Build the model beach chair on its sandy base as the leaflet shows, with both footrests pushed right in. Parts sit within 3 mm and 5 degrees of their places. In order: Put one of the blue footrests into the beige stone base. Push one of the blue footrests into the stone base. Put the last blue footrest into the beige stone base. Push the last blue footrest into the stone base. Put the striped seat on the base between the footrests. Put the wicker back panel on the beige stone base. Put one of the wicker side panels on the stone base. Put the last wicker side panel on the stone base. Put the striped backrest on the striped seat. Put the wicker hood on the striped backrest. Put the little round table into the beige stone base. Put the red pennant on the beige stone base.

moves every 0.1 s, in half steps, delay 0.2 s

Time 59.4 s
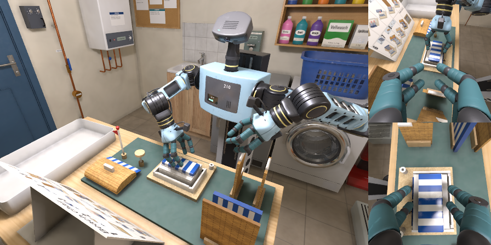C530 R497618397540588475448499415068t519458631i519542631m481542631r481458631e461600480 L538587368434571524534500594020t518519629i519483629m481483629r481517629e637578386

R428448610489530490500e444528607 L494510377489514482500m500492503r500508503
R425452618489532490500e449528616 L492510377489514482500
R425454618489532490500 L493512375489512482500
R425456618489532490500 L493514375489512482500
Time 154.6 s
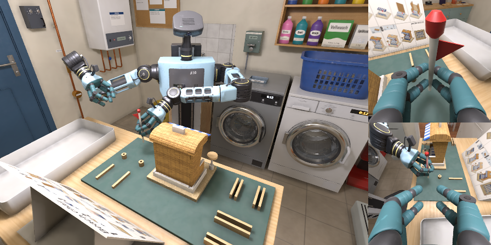C530 R417586452566567465452500412025t519479631i519521632m481521631r481479631e382604524 L458615433433549445437501577000t519503631i519491631m481492631r481511630e575581466

L624502471505506504500t500498499i500504498e616486543
L612514469i500504498e599492543
R501500503 L581528473503502503500e569506532
L550534479e536512519
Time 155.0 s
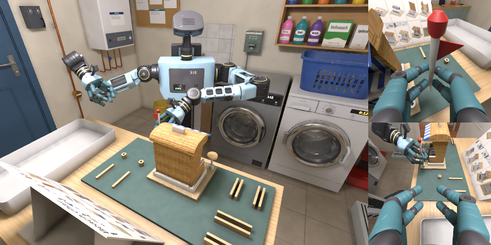C530 R417586452566567465452500412025t519479631i519521632m481521631r481479631e382604524 L479614429430549448439498579000t519504631i519491631m481491631r481512631e594580472

L523528489
hold
hold
Lt500498498i500503498
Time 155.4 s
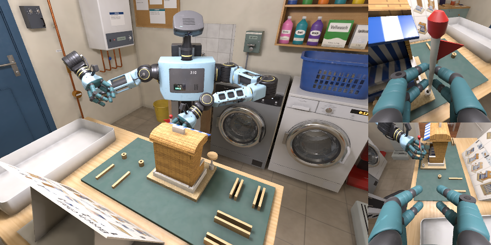C530 R417586452565567465452500412025t519479631i519521632m481521631r481479631e382604525 L487619425429549449440496580000t519504631i519491631m481491631r481512631e599581474

Lt500498498
Lt500499499
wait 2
L504504499501500503500
L505508498
L506510496503500503500
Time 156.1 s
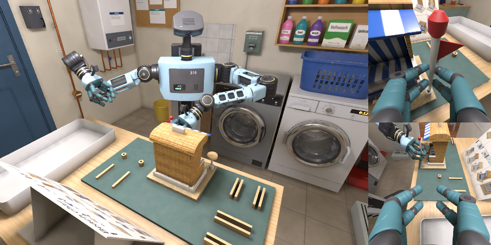C530 R417586452565567465452500412025t519479631i519521632m481521631r481479631e382604524 L487619425429549449439496580000t519504630i519491630m481492631r481512631e599581474

L504508499
L504508501
L501510503t500498499
L501512503
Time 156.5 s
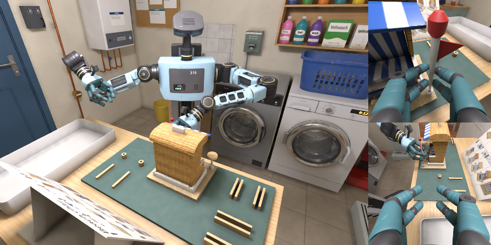C530 R417586452565567465452500412025t519479631i519521632m481521631r481479631e382604524 L487621425429549449440494579000t519504630i519491630m481492631r481512631e599582474

L501516503
L501524503
L501528503
L501522503
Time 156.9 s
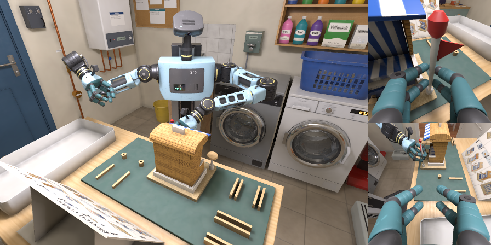C530 R417586452565567465452500412025t519479631i519521632m481521631r481479631e382604524 L487623425429549449440494579000t519504630i519491630m481492631r481512631e599584474

hold
hold
hold
L501500503
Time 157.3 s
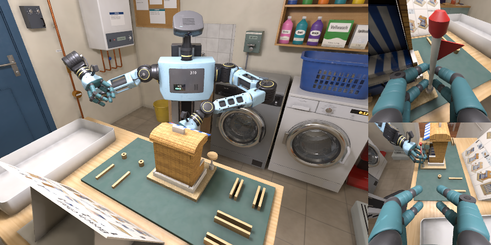C530 R417586452565567465452500412025t519479631i519521632m481521631r481479631e382604524 L487626425429549449440494579000t519504630i519491630m481492631r481512631e599587474

Li500504499
hold
Lt500502500i500501500m500502499r500498499
Lt500509501i500495501m500496500r500502500
Lt500514501i500490501m500491500r500505500
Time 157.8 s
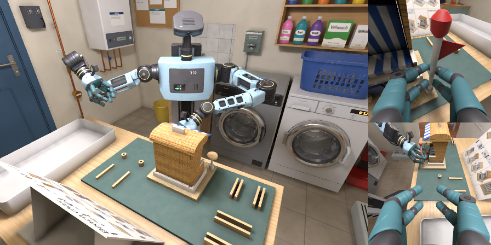C530 R417586452565567465452500412025t519479631i519521632m481521631r481479631e382604524 L487626425429549449440494579000t519504630i519491630m481492631r481512631e599587474

Lt500512500m500491500r500505500
Lt500507500
hold
hold
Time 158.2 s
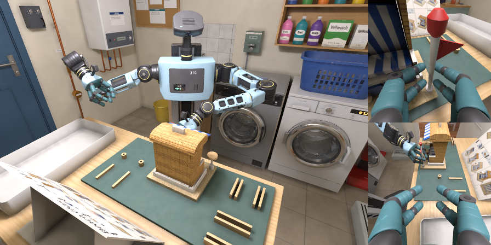C530 R417586452565567465452500412025t519479631i519521632m481521631r481479631e382604524 L487626425429549449440494579019t519518631i519483631m481484631r481517631e599587474

hold
Lt500499500i500501499
hold
Li500501500
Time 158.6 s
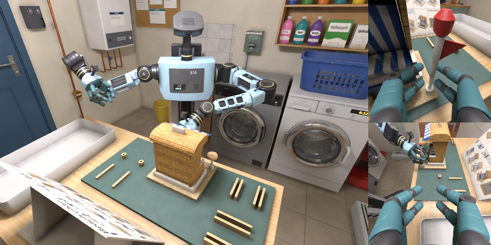C530 R417586452565567465452500412025t519479631i519521632m481521631r481479631e382604524 L487626425429549449440494579022t519519631i519481631m481482631r481518631e599587474

hold
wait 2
L513492511
L525482519
L543468530
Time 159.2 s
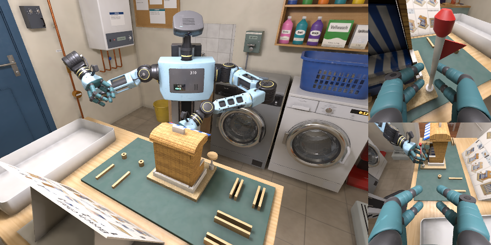C530 R417586452565567465452500412025t519479631i519521632m481521631r481479631e382604524 L487626425429549449440494579020t519518631i519482631m481482631r481518631e599587475

L555456538
L563446545
L566436548
L568426549e564446560
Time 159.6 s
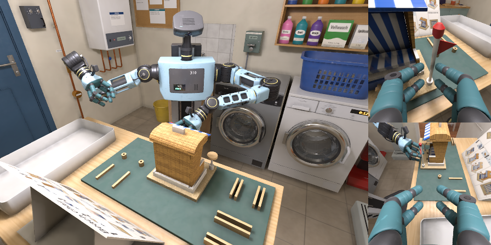C530 R417586452565567465452500412025t519479631i519521632m481521631r481479631e382604524 L495620430429549449439494579019t519518631i519482631m481482631r481518631e607583480

L566422548
L557428543
L545444535
L528464522
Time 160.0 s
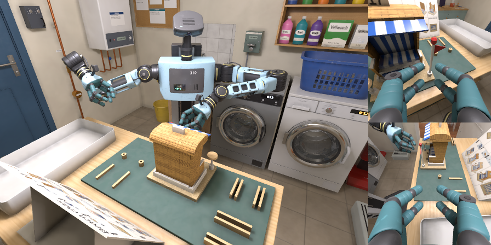C530 R417586452566567465452500412025t519479631i519521632m481521631r481479631e382604524 L505609437429548449439494579019t519518631i519482631m481482631r481518631e616575490

hold
L505492504
hold
hold
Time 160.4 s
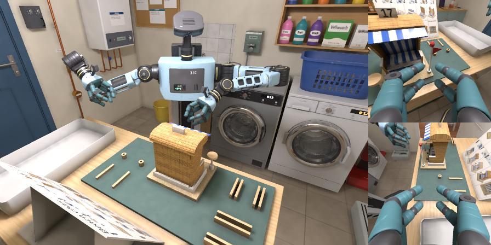C530 R417586452565567465452500412025t519479631i519521632m481521631r481479631e382604524 L508605440429549449440494579019t519518631i519482631m481482631r481518631e619573494

hold
hold
hold
hold
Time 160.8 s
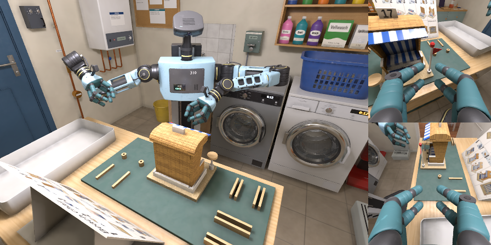C530 R417586452565567465452500412025t519479631i519521632m481521631r481479631e382604524 L508604440429549449440494579019t519518631i519482631m481482631r481518631e619573494

hold
hold
hold
hold
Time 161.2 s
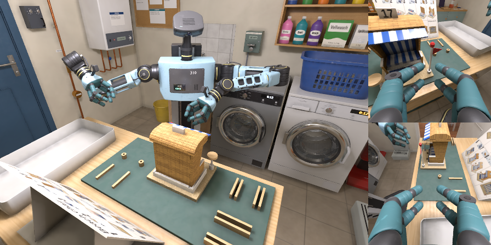C530 R417586452565567465452500412025t519479631i519521632m481521631r481479631e382604524 L508604440429549449440494579019t519518631i519482631m481482631r481518631e619573494

done
